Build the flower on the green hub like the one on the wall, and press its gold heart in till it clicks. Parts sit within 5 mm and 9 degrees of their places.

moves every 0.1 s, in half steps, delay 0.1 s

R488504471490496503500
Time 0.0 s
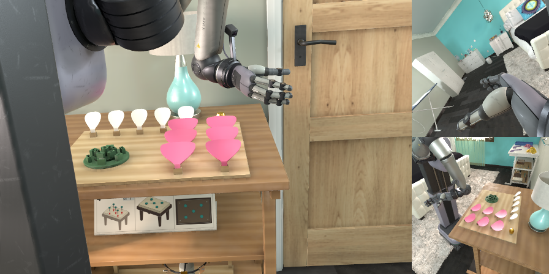C520 R537545452598510485484517403081t513490603i518589604m503590605r489590602e502471440

R490510471488494505500
R498514472489492507500
R510518473495492512500
R526526476500488518500e513540513
R542534479508484527500e519534508
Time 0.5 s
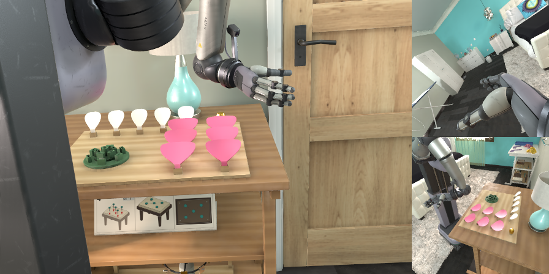C520 R539547452598513488486518403081t513490603i518589604m503590605r489590602e502471439

R555544487513480533500e528530500
R565552493519474540500e537528495
R574558500522466544500e545528488
R578562507526458548500e552528480
R577564515530450551500e559530473
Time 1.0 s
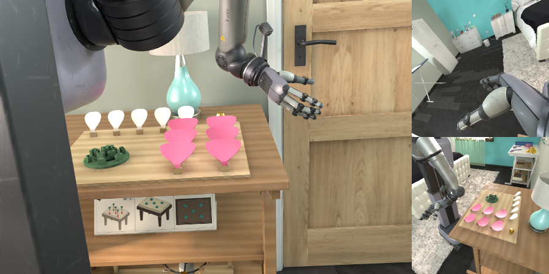C520 R554556457594534506494533406081t513490603i518589604m503590605r489590602e509468433

R570562522534442551500e561532467
R560556529536434551500e566534459
R545548532538430549500e568540452
R535536537538418545500e571544446
R523516538537406537500e565546441
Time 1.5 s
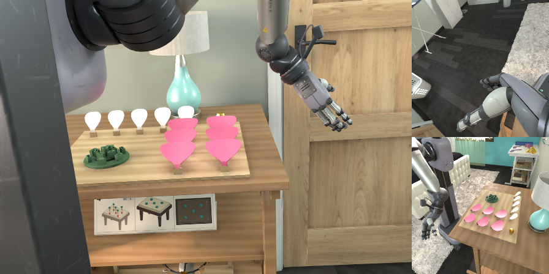C520 R571566470562554557517562423081t513490603i518589604m503590605r489590602e524465415

R515486535542404530500e553538446
R510464519558426531500e543536447
R509438515568442532500
R505412514566440522500
R501398508565444518500
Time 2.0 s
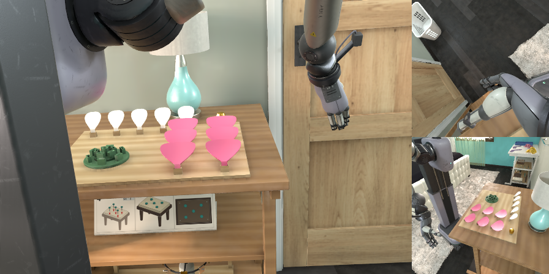C520 R570567478516540590527586457081t513490603i518589604m503590605r489590602e536472393

R493404491562456523500
R492414475555460519500
R489424465547464514500
R487434461539470513500
R491440463533476511500
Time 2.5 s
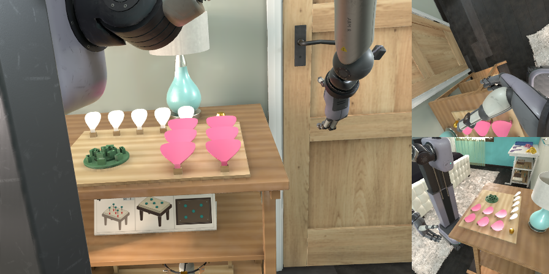C520 R562564474480513597516598490081t513490603i518589604m503590605r489590602e538475383

R497450460526482506500
R505458462518490504500
R513462467
hold
R520466474
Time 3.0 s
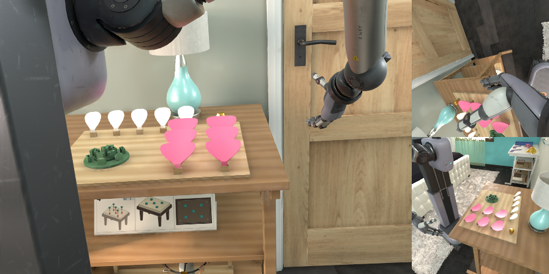C520 R558562471467499594507600504081t513490603i518589604m503590605r489590602e539478381

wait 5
R522466476
R522466474
hold
hold
hold
R522468474503504492500
R525466470503500488500
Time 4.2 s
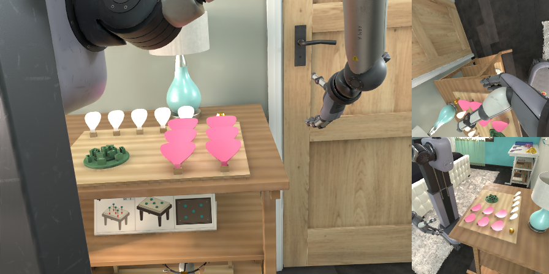C520 R557561471467498594507600504081t513490603i518589604m503590605r489590602e539477381

R530464456506486478500
R535460437507466466500
R540458407506442454500e499498554
R543456373500422448500e497494558
R542454339493408445500
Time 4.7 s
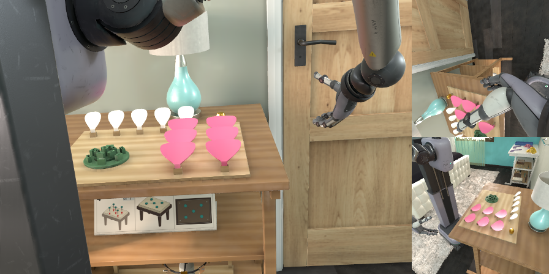C520 R560558462441504581523597512081t513490603i518589604m503590605r489590602e538475382

R540448311484400452500
R537438294477400462500
R535430294470410473500
R530428312469426483500
R523434349473448490500
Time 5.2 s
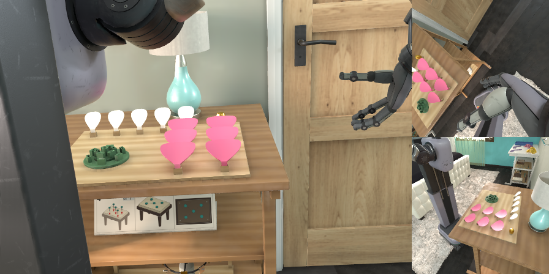C520 R565549427408529527535591521081t513490603i518589604m503590605r489590602e535469384

R513452395480468494500
hold
hold
hold
R498494482
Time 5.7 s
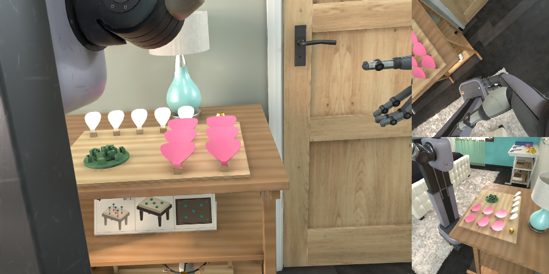C520 R567544415406532511534592519081t513490603i518589604m503590605r489590602e534467384

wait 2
B503504507
B510511521
B517520538
B524529553
R493494491496500498500 B528535563
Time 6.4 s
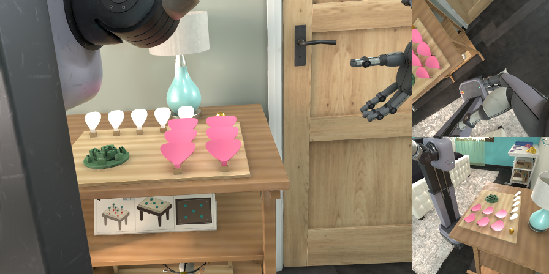C520 R561544431405532504532592522081t513490603i518589604m503590605r489590602e528467402

B531539569
B530539569
B528536565
B524530556
B518522542
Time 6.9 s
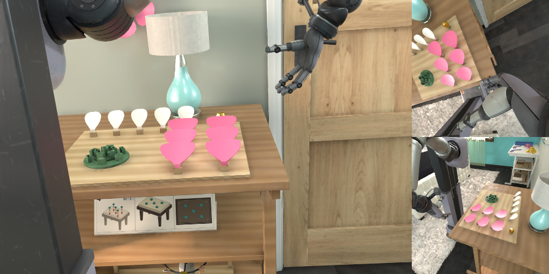C520 R528544482407532480525592529081t513490603i518589604m503590605r489590602e506467444

R510496477 B511513525
hold
hold
R512496477
hold
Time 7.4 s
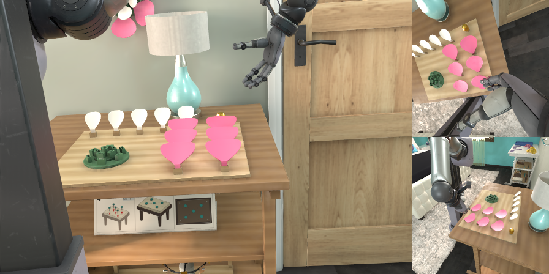C520 R519544492409531475523592531081t513490603i518589604m503590605r489590602e501468450

hold
R501496486
R503502484e496538552
R504516482e496552552
R501534484e496570552
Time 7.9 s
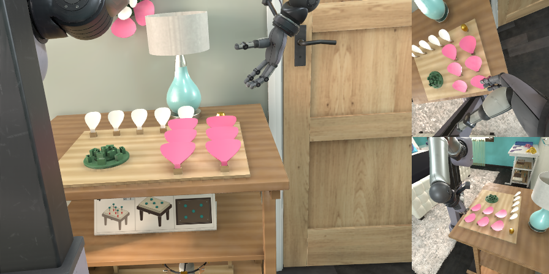C520 R519544492408532475524592531081t513490603i518589604m503590605r489590602e500469451

R501552486e498586550
R501566486e500596550
R501568488498500498500e502598548
R499562488e500594546
R499556488e498592546
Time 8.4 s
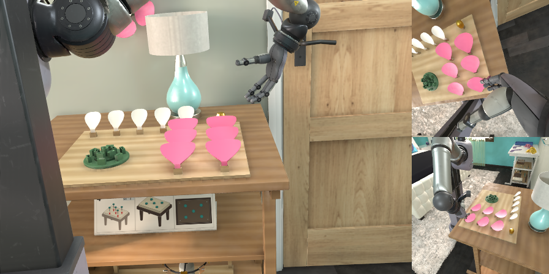C520 R519556492408532475524592531081t513490603i518589604m503590605r489590602e501480452

R499556486e498592546
R499554488e496590546
R499546488e496586544
R499530490e496572544
hold
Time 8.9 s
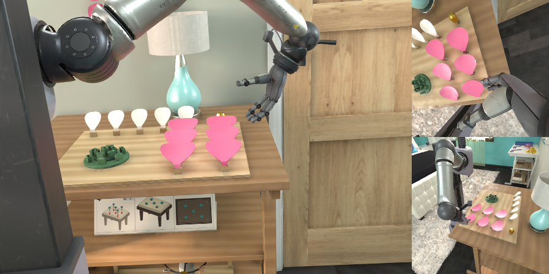C520 R519566492408532475524592530081t513490603i518589604m503590605r489590602e501490452

hold
hold
hold
R499506488t500505501i500495501m500495500r500495500
R499512488t500512501i500488501m500488500r500488500
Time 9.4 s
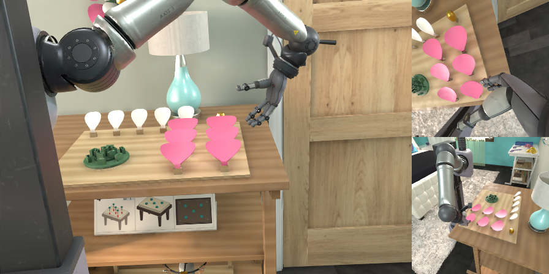C520 R519568492408532475524592530081t513491604i518588605m503588605r490589602e500492452

R501520488t500512501i500487501m500488500r500488500
R503528488t500512500i500489500m500488500r500489500
R505536488t500511500i500489500m500488500r500488500
R505544488t500512500i500489500m500488500r500488500
R507550489t500512500i500489500m500488500r500488500
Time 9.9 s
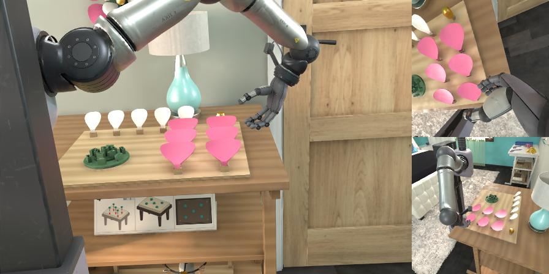C520 R520575492408532475524592531046t513510605i518568606m503568605r490569602e502496453

R507554487t500511500i500488500m500488500r500488500
R505552484t500510500i500494500m500490500r500492500
R501548484t500503500i500494500m500495500r500495500
R497540484500500496500t500504500m500497500r500497500
R497532484t500505499i500495499m500498500
